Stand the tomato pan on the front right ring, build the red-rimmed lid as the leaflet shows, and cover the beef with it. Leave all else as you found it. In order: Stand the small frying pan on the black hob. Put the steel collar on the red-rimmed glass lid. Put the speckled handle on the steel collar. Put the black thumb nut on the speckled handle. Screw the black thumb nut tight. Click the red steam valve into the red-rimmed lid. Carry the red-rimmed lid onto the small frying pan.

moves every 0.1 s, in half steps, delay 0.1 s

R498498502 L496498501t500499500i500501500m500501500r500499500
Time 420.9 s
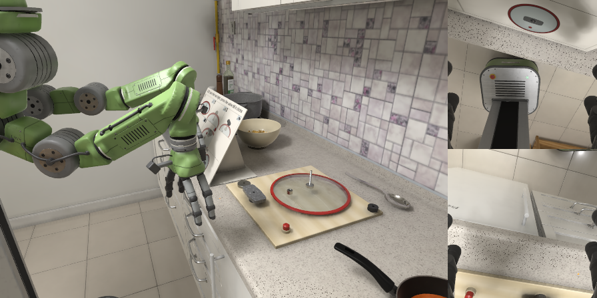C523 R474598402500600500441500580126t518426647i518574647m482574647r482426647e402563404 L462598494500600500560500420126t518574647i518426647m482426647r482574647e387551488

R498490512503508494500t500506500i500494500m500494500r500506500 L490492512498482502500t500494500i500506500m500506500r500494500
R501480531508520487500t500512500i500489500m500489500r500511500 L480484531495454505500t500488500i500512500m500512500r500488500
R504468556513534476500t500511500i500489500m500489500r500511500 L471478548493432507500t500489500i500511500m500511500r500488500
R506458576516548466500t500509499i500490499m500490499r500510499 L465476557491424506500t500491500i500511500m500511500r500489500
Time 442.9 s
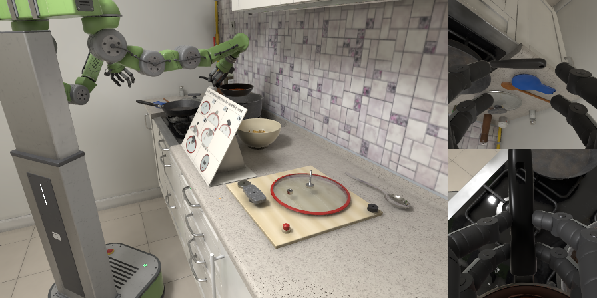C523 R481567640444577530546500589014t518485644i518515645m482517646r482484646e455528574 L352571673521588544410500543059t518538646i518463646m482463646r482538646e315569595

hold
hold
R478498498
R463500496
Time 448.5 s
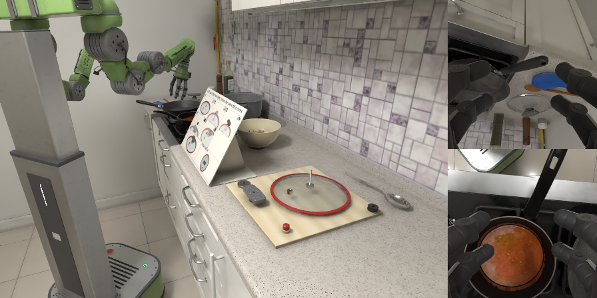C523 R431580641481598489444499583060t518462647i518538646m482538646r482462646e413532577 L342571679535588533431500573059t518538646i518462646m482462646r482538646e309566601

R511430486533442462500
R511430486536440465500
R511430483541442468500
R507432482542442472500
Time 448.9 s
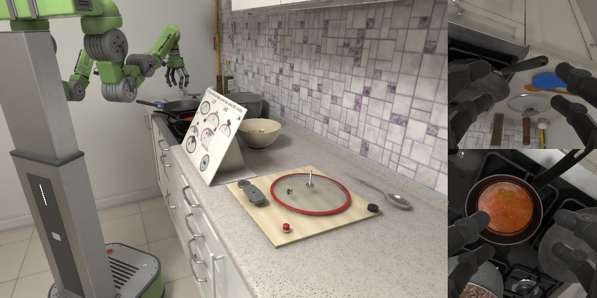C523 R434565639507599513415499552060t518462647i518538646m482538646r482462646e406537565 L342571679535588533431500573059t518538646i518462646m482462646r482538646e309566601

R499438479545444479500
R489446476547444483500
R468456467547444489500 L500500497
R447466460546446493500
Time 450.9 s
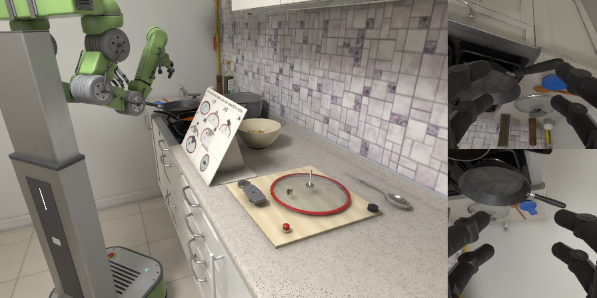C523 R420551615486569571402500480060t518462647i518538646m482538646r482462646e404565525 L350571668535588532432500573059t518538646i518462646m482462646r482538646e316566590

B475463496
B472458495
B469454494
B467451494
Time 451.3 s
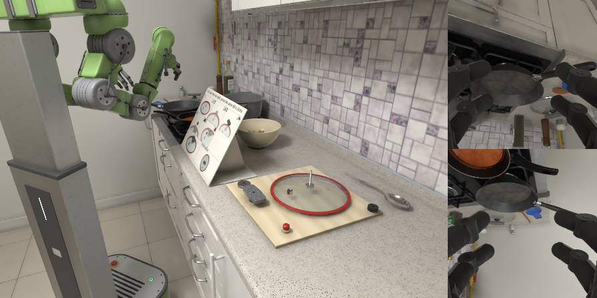C523 R431551596487569571402500481060t518462647i518538646m482538646r482462646e415565507 L362571650536588532433501574059t518538646i518462646m482462646r482538646e327566573

B464448494
B462445493
B461443493
B460440492
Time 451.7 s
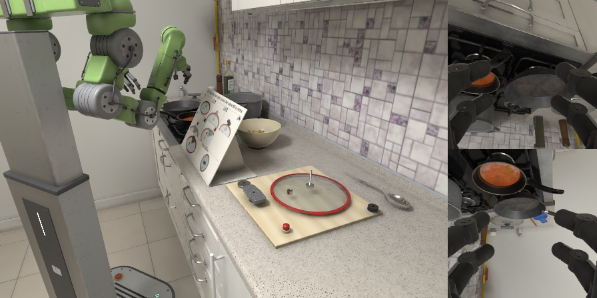C523 R447551570488569571401500483060t518462647i518538646m482538646r482462646e428565481 L379571625536588531435500576059t518538646i518462646m482462646r482538646e342566549

B459439492
B457437492
B457437493
B457437492
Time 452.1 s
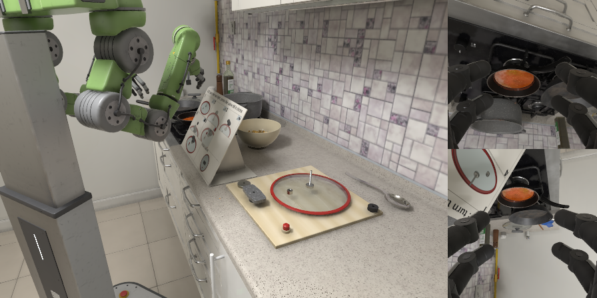C523 R464551540489569571401500486060t518462647i518538646m482538646r482462646e443565452 L397571597537588530436500577059t518538646i518462646m482462646r482538646e359566522

B457438492
B457438492
B458439493
B460440493
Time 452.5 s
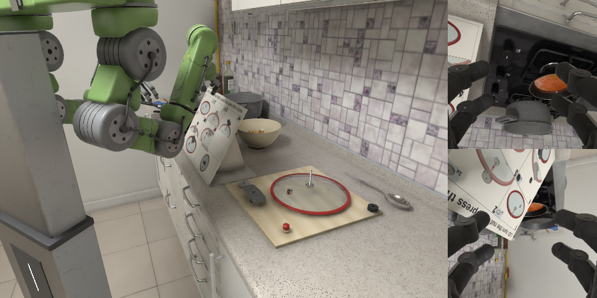C523 R478551514491569572401500488060t518462647i518538646m482538646r482462646e454565430 L412571572537588530438500578059t518538646i518462646m482462646r482538646e371566501

B461442493
B463445493
B464448493
B467451494
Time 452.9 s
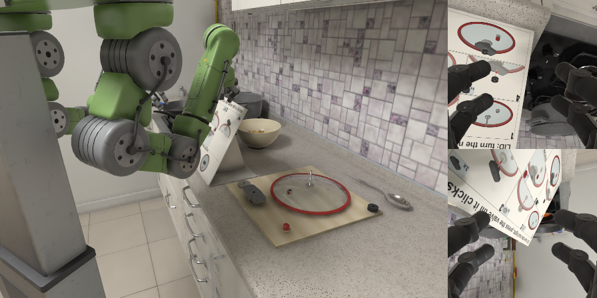C523 R494551482492569572401500490060t518462647i518538646m482538646r482462646e470565396 L430571542538588529440500580059t518538646i518462646m482462646r482538646e388566469

B469455494
B472459495
B475463495
B478467496
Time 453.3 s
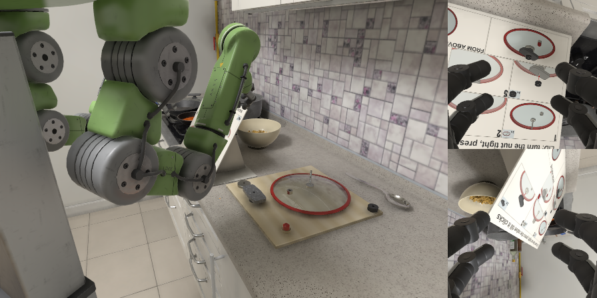C523 R504551462494569572400500491060t518462647i518538646m482538646r482462646e479565375 L441571522539588528441500581059t518538646i518462646m482462646r482538646e398566450

B481472497
B484477498
B488482498
B492487498
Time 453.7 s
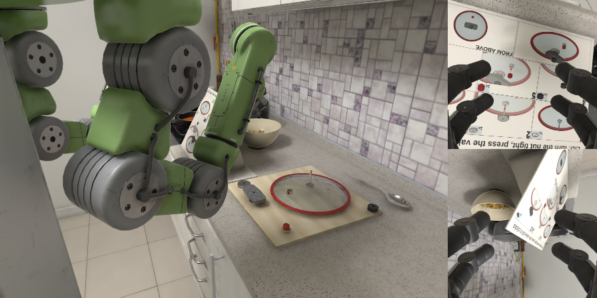C523 R510551449494569572400500492060t518462647i518538646m482538646r482462646e483565363 L447571511539588528441500581059t518538646i518462646m482462646r482538646e404566439

B496493499
hold
hold
hold
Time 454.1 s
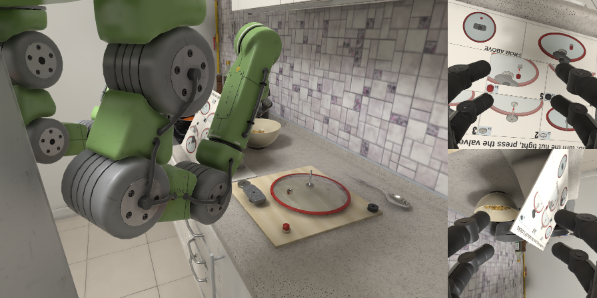C523 R511551448494569572400500492060t518462647i518538646m482538646r482462646e484565361 L448571509539588528442500581059t518538646i518462646m482462646r482538646e405566437

hold
hold
hold
hold
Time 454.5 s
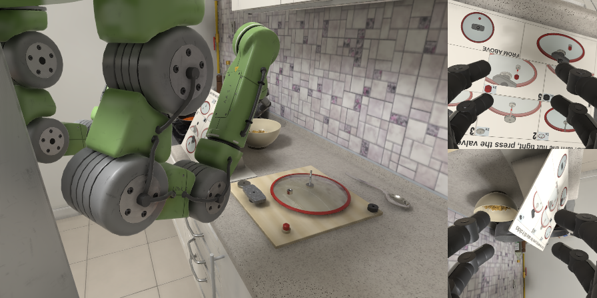C523 R511551448494569572400500492060t518462647i518538646m482538646r482462646e484565361 L448571509539588528442500581059t518538646i518462646m482462646r482538646e405566437

hold
hold
hold
R499518506493498500500
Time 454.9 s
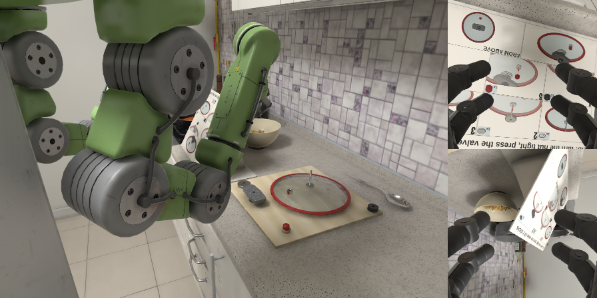C523 R511551448494569572400500492060t518462647i518538646m482538646r482462646e484565361 L448571509539588528442500581059t518538646i518462646m482462646r482538646e405566437

R501542514485496498500e507502520
R503568525474494496500e510502529
R503584534467494497500
R501596540463492496500
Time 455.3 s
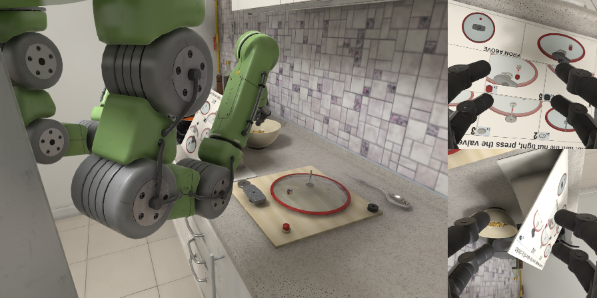C523 R511564453493580559401500489060t518462647i518538646m482538646r482462646e486565367 L448571509539588528442500581059t518538646i518462646m482462646r482538646e405566437

R501602540462492493500
R501602540462492493500
R502600539465494493500
R500596535467494492500
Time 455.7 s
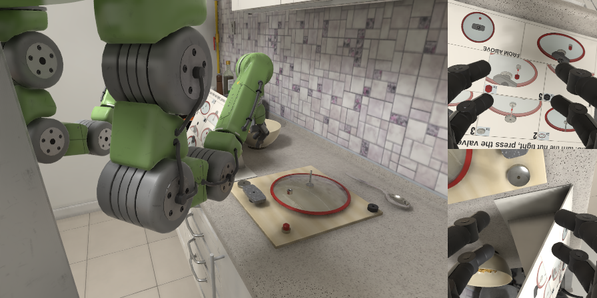C523 R512586461494594534401500483060t518462647i518538646m482538646r482462646e488563377 L448571509539588528442500581059t518538646i518462646m482462646r482538646e405567437

R498592531471496494500
R498586527477498496500
R498578522483500494500
R497562517487500495500
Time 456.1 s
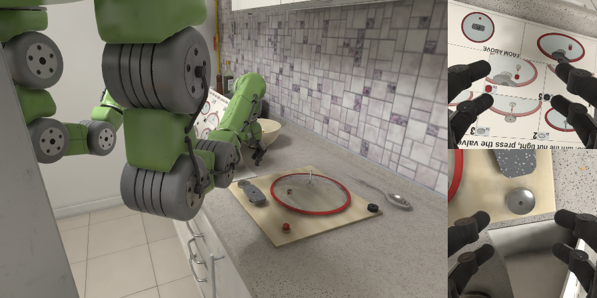C523 R512605467497599516402500481060t518462647i518538646m482538646r482462646e489564387 L448571510539588528442500581059t518538646i518462646m482462646r482538646e405567437

R496544511490500497500
R497520505
R500506500
hold
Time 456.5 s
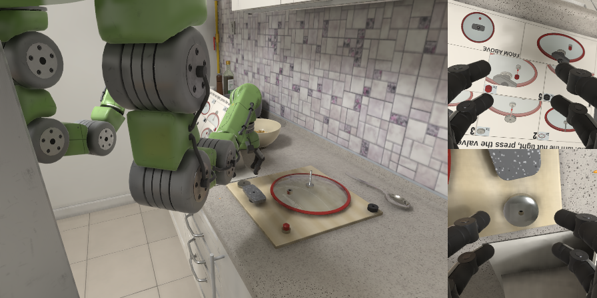C523 R511611469498599511402500480060t518462647i518538646m482538646r482462646e489564390 L448571510539588528442500581059t518538646i518462646m482462646r482538646e405567437

hold
R501516498497500501500t500503500i500497500m500497500r500503500
R501532498493500500500t500505500i500493500m500493500r500506500
R501540498491502499500t500516497i500478496m500478496r500522496
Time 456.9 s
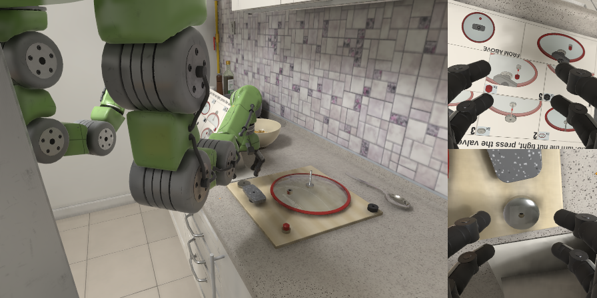C523 R511614469498600509402499480055t518465647i518535646m482536646r482465646e489565391 L448571509539588528442500581059t518538646i518462646m482462646r482538646e405567437

R500536500492502498500t500504500i500495500m500495500r500505500
R500532500492500498500t500496500i500505501m500505501r500495501
R501524498492500498500
R499514497
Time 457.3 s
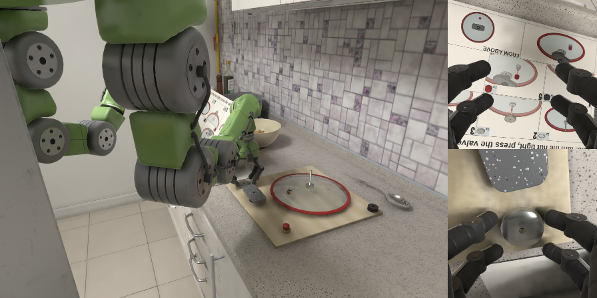C523 R512621469499600503402500481049t518467646i518532646m482532647r482468646e489565394 L448571510539588528442500581059t518538646i518462646m482462646r482538646e405567437

hold
hold
hold
Rt500505500i500494500m500494500r500506500
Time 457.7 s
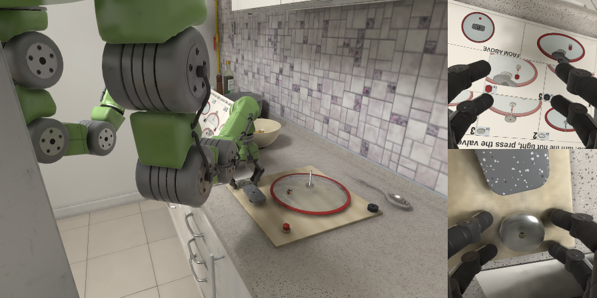C523 R511622469499600502402500481053t518465646i518534647m482534647r482465647e489566394 L448571509539588528442500581059t518538646i518462646m482462646r482538646e405567437

Rt500511500i500489500m500488500r500511500
Rt500512500i500488500m500488500r500512500
Rt500505501i500496500m500496500r500504500
Rt500506498i500490497m500490497r500510497
